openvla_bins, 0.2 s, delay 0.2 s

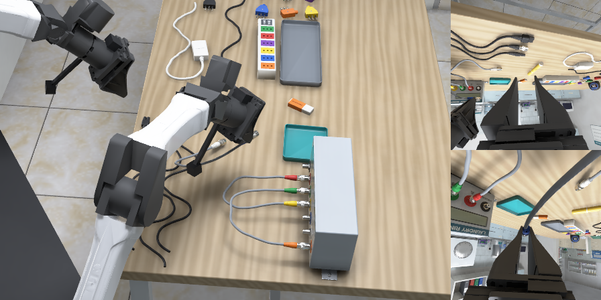R 44 -25 1560, 53 12 84, -67 -54 51, 10. L -232 -134 1649, 62 38 68, -30 -68 66, 26. Camera 1210, 2 -70 -71

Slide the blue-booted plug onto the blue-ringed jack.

140 160 108 126 162 167 0 128 128 128 128 128 128 89
